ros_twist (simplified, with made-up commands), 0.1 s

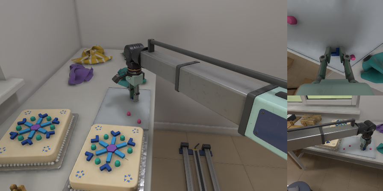R 904 6 21, 0 0 -100, 100 6 0, 25. Base. Camera 208 379 538, 72 -44 -54, -51 -86 3

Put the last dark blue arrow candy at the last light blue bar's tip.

twist: {linear: {x: 0.000, y: 0.000, z: 0.070}, angular: {x: 0.00, y: 0.00, z: 0.00}}
gripper: {position: 0.022}
cmd_vel: {linear: {x: 0.000, y: 0.000}, angular: {z: 0.00}}
